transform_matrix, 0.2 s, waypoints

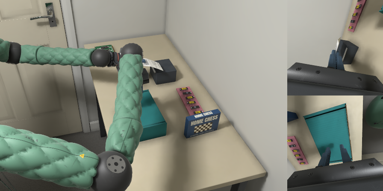R 796 -48 148, 6 -1 -100, -99 13 -6, 31. L 935 182 152, 95 -16 -26, -26 4 -97, 0. Base. Camera 400 -947 944, 34 70 -63, 90 -43 0
right matrix: -0.133 -0.989 0.064 0.796 -0.991 0.133 -0.009 -0.048 0.000 -0.064 -0.998 0.148; gripper: 0.031
left matrix: -0.165 -0.258 0.952 0.935 -0.986 0.043 -0.160 0.182 0.001 -0.965 -0.261 0.152; gripper: 0.000
base: 0.000 0.000 0.000

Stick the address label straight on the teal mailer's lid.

right matrix: -0.132 -0.991 0.035 0.822 -0.991 0.132 -0.007 -0.051 0.002 -0.036 -0.999 0.164; gripper: 0.014
left matrix: -0.157 -0.258 0.953 0.906 -0.988 0.040 -0.152 0.140 0.001 -0.965 -0.261 0.154
